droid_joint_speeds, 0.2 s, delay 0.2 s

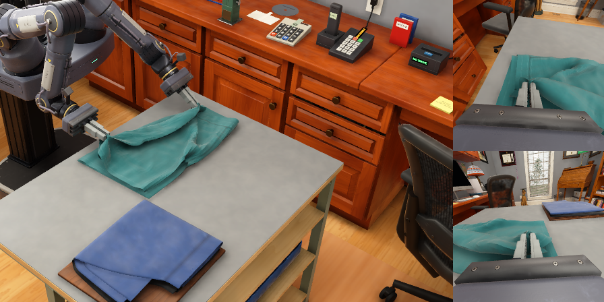R joints -1 65 -29 130 -10 -96 4, 497 -270 83, 98 -4 -18, -4 -100 0, 8. L joints -56 83 -57 103 -12 -26 60, 613 59 60, 80 -3 -60, -3 -100 0, 4. Torso joints 448. Base. Camera 1507 -1357 1189, -37 69 -62, 86 51 6

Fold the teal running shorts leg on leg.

[0.04, 0.09, 0.01, 0.00, 0.01, -0.12, -0.03, 0.95, 0.00, 0.02, 0.01, 0.02, 0.01, -0.04, -0.01, 1.00, 0.000, 0.000, 0.000, 0.00]
